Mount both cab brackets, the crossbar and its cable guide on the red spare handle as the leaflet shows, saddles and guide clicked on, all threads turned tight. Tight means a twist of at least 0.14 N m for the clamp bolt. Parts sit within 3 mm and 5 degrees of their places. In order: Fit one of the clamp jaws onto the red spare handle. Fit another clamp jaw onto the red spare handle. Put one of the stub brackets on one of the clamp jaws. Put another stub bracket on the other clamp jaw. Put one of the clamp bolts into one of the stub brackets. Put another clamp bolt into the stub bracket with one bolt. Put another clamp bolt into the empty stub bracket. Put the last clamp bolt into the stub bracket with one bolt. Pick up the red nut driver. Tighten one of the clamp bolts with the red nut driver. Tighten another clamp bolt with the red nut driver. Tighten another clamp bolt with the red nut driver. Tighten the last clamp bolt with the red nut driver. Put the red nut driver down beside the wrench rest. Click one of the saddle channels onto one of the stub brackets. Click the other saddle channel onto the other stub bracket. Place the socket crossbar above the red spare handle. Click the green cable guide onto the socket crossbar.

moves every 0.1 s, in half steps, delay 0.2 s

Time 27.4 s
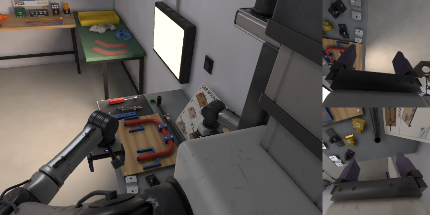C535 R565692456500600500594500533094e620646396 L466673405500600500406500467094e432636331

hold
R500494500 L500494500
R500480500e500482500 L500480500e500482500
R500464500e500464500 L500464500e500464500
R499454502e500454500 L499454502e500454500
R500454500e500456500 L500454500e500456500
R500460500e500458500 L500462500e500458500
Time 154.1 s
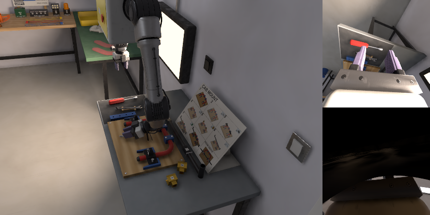C535 R464736516410544499501500400025e506653464 L448697633500600500587500550050e418603692

hold
R498500499
R500500500500500500475
hold
hold
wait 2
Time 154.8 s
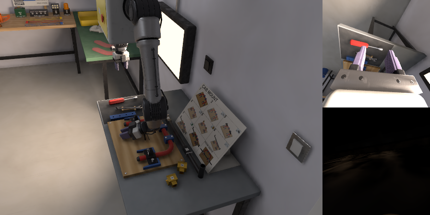C535 R463737516410544499501500400025e506653465 L448697633501600500587500550050e418603692

hold
hold
hold
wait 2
R499492502498500499500
R501482504495500496500
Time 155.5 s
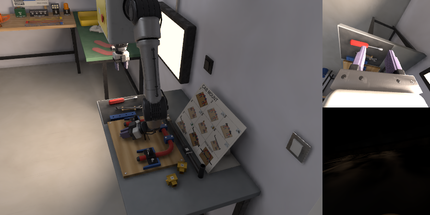C535 R463737516410544499501500400013e506653465 L448697633501600500587500550050e418603692

R503472514488502485500
R507464526478506473500
R511458545466510460500
R515458557458516446500
R518458566455524437500
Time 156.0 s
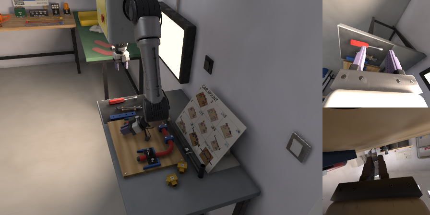C535 R464730520418557495497487401013e508651460 L448697633501600500587500550050e418603692

R521460570455532430500
R523462572462536424500
R522468574467538422500
R521486570474540425500
R522506568482540427500
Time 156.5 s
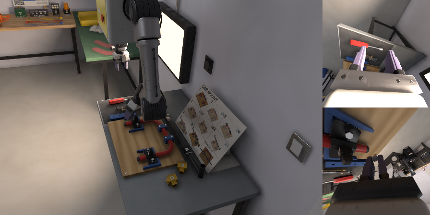C535 R470719540469593482451468419013e500656470 L448697633500600500587500550050e418603692

R520530556489534436500
R515548546494528447500e440512565
R511550529496518464500e439504546
R503540516499510480500e449500528
R502524505499504491500e472498513
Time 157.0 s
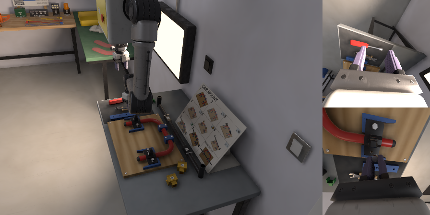C535 R474725553512596476420495440013e484660488 L448697633500600500587500550050e418603692

R500510500
hold
hold
hold
R501506498
R501512498501500498500e485498499
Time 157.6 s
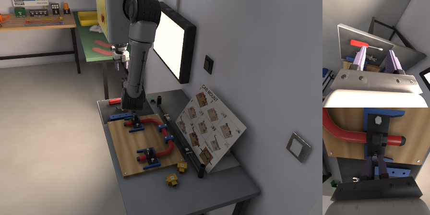C535 R474729555517595475418499442013e480660490 L448697633501600500587500550050e418603692

R501518498e480498501
R499522497e484498503
R503522499e492498504
R501518498
R498512499
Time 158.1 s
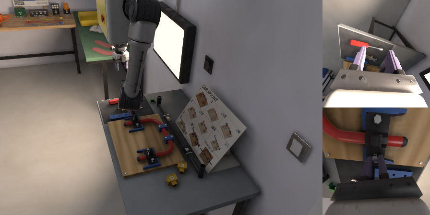C535 R475734554518595475418500442013e477660490 L448697633500600500587500550050e418603692

R500508500
hold
hold
hold
R502500501501500498510
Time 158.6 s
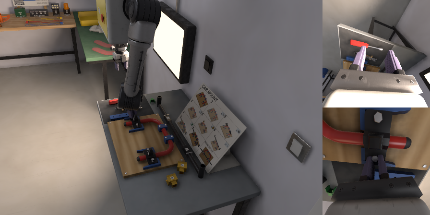C535 R475736554517595475418500442013e477660491 L448697633500600500587500550050e418603692

hold
hold
R500500500
hold
hold
hold
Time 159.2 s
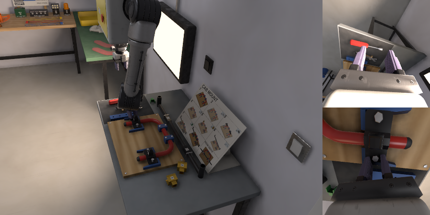C535 R475736554518595476418501442023e477660491 L448697633500600500587500550050e418603692

hold
R500492500 L502510494500488500476
R501480498499498502500 L507522486500472500500
R503460491499494502500 L515540471500452500500
R508442479501490504500 L520556463500434500500
R516434457501478509500e528492436 L523570455499420502500
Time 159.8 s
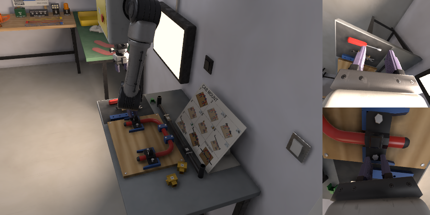C535 R475732554518595476419500441023e477659489 L450702630501600500575500566050e417609689

R526434435500466513500e549488413 L525578449500410500500
R539442412501454515500e568476397 L528580446500406500500
R540452397502446518500e581462385 L526578448500408500500
R545460389502440518500e588448381 L523570453500414500500e488566423
R546464387502438518500e592434382 L521562459500424500500
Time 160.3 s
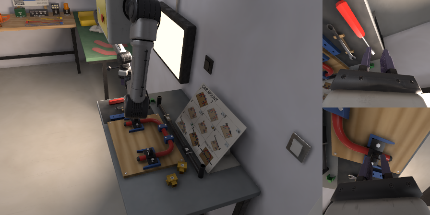C535 R484714532512598483449492414023e491654465 L457725616500600500494500600026e414631670

R546462387505436517500e592416387 L517546472500444500500
R546462385505436515500e589400392 L509530480500464500500
R544462386505436515500e579388399 L503512491501484498500
R542464390508438514500e570376408 L501502498
R540466396509444512500 L499500502500500500500
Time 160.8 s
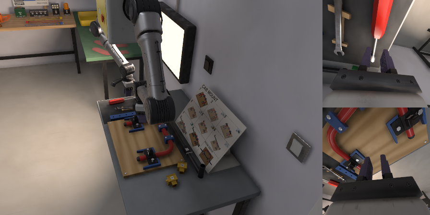C535 R495705505506599492502492400023e514630435 L460733610500600500458500591026e413640657

R538468407507450509500
R527476431506462507500
R516486457505474504500
R508494479
R503498492500496500500
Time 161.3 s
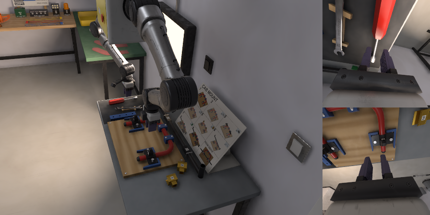C535 R504697483500600500543500410023e524604421 L460733610500600500458500591026e413640657

hold
hold
L501508498
L499518497
L499528497
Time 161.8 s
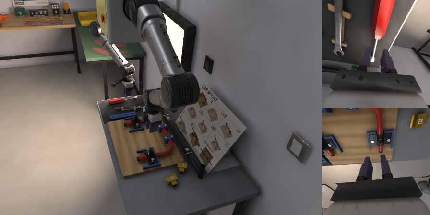C535 R504697483500600500543500410023e524602420 L460735610500600500458500591026e413640657

L499534497
L499536497
L499532497
L500524500
L500514500
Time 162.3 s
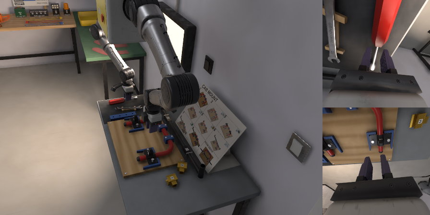C535 R504697483500600500543500410023e524603420 L460743609500600500458500591026e415644652

L500506500
hold
hold
L500500500500500500474
hold
hold
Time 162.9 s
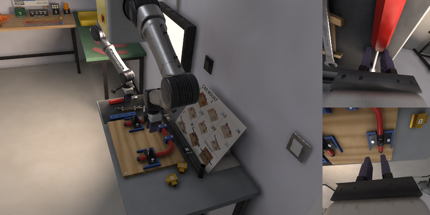C535 R504697483500600500543500410023e524603420 L460745609500600500458500591026e415645651

hold
hold
hold
hold
hold
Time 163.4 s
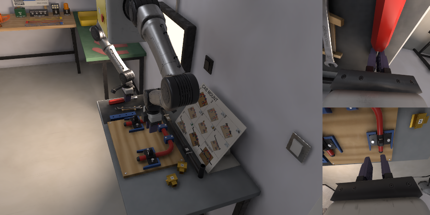C535 R504697483500600500543500410023e524603420 L460745609500600500458500591007e415645651

L500492500
R499500504500498500522 L499484496497496501500
R489498513504490499500 L499472480491488501500
R478496526511478498500 L497462461484476503500
R458492544521460495500 L494452434474462507500
R441488563529444491500 L496446413466450511500e474496484
R426486579536432483500 L494442400462444518500
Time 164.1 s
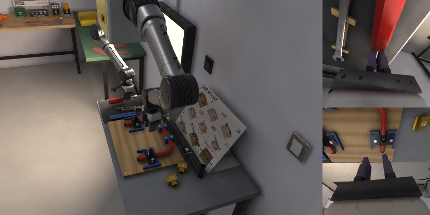C535 R499697488501600508558506419045e523605421 L460736601499599488443509581007e411643651

R416484589540426478500e475554521 L492440393458440523500
R413482592540424472500e473560526 L494440389456440527500
R415480592540424466500e467564531 L495440392459442530500
R414480590539428459500e462566535 L495444402463450531500
R416480589538432454500e461568541 L495452415467458531500
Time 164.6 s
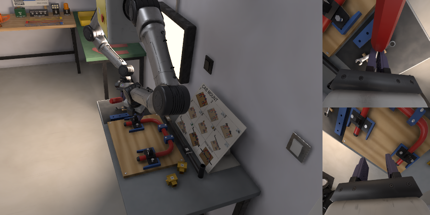C535 R479693509504591541595509470045e516620427 L459722576496589454409516539007e403643640

R423480583536442454500e463562544 L497466439477472523500
R433482571531450456500 L497476461484482515500
R449486552523464466500 L498488482491492507500
R469492533515478478500 L501496496497498503500
R486496516508490490500 L503500499
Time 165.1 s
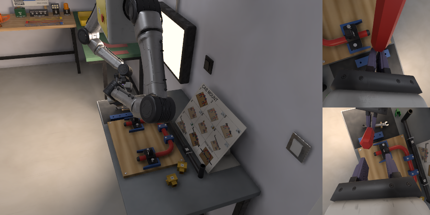C535 R459688530506571570593470522045e506635437 L458712558495575434400501508007e399644632

R496500505503498497500
R500500500
hold
hold
hold
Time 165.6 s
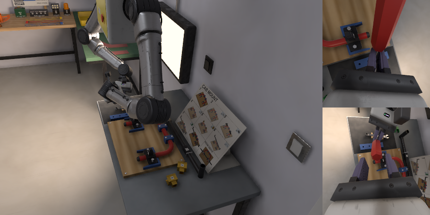C535 R456687533506567574589462526045e505636439 L458712558494574433400500508007e400644632

R501504504
R503508510499500502500
R505514517
R505518521499500502500
R504522525
R502524529
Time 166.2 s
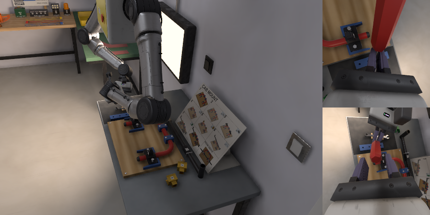C535 R456690536506567574589463526045e505639441 L458712558494574433400500508007e400644632

R502528529
R504526531e502522530
R503524527499500502500e504520529
R503520522
R501514515
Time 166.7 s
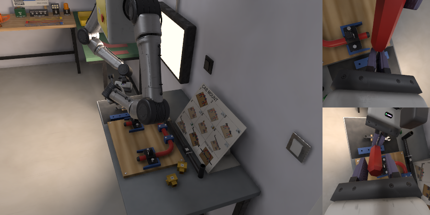C535 R457697544505567574590464526045e505644449 L458712558494574433400500508007e400644632

R500510511
hold
hold
R500500500500500500460
R500500500500500500460
R500500500500500500460
